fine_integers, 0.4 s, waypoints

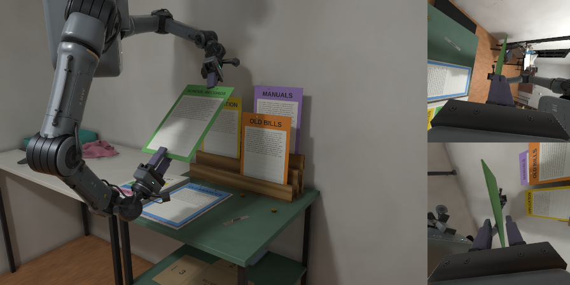R 208 -82 260, 58 51 63, 47 42 -78, 32. L 398 76 457, -25 -79 -56, -46 -41 79, 2. Base. Camera 143 -1180 595, 20 94 -26, 98 -21 -1
20823,-8245,25970,-8322,3821,-7823,3169,39834,7589,45678,20567,-6633,81,169,0,0,0

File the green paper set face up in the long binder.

20831,-8248,25974,-8322,3818,-7823,0,39836,7586,45719,20524,-6602,51,0,-30,-5,4
